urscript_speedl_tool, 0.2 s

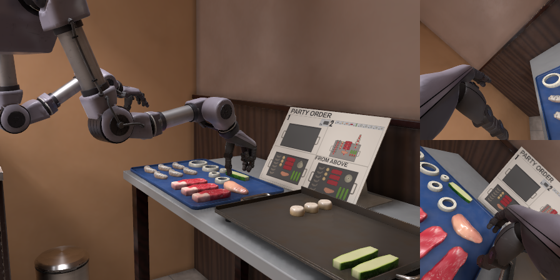R 91 317 1273, -1 100 0, 74 0 67, 61, tips 15 9 124, 24 85 126, 5 85 125, -11 40 66, -27 38 59. L -293 173 1628, 11 88 47, -50 46 -74, 96, tips 15 12 123, 26 -105 124, 5 -106 125, -16 -106 122, -40 -102 103. Base. Camera 1261, 0 17 98, 100 0 0

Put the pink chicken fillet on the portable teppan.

speedl(in_tool([0.110, 0.094, 0.069, -0.01, 0.00, 0.59]), a=5) # right
rq_move(93) # right
set_thumb([0.000, 0.000, 0.000]) # right
set_index([0.000, 0.000, 0.000]) # right
set_middle([0.000, 0.000, 0.000]) # right
set_ring([0.000, 0.000, 0.000]) # right
set_little([0.000, 0.000, 0.000]) # right
speedl(in_tool([0.000, 0.000, 0.000, 0.00, 0.00, 0.00]), a=5) # left
rq_move(0) # left
set_thumb([0.000, 0.000, 0.000]) # left
set_index([0.000, 0.000, 0.000]) # left
set_middle([0.000, 0.000, 0.000]) # left
set_ring([0.000, 0.000, 0.000]) # left
set_little([0.000, 0.000, 0.000]) # left
set_base([0.000, 0.000, 0.00])
